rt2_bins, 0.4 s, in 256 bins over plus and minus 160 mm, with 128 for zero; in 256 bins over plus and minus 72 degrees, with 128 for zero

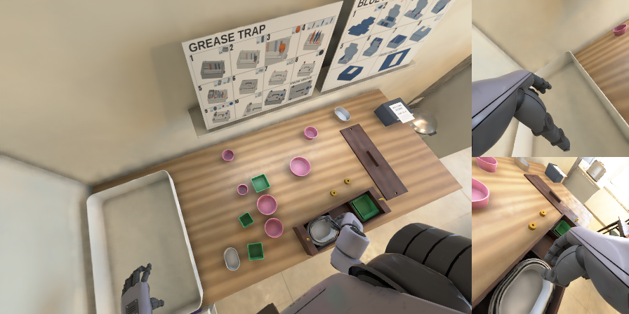R 38 -409 885, 1 10 -99, 6 -99 -10, 16, tips 15 32 124, 22 64 125, 5 63 125, -11 40 65, -27 38 59. L 224 271 1000, 12 0 -99, -99 0 -12, 96, tips 15 12 123, 26 -105 124, 5 -106 125, -16 -106 122, -40 -102 103. Base. Head -31 68. Camera 209 -30 1731, 33 -20 -92, -52 -85 0

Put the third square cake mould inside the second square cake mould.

0 182 152 142 128 128 148 216 128 128 128 128 128 128 128 128 128 128 128 128 128 128 128 128 128 128 128 128 128 0 128 128 128 128 128 128 128 128 128 128 128 128 128 128 128 128 128 128 128 128
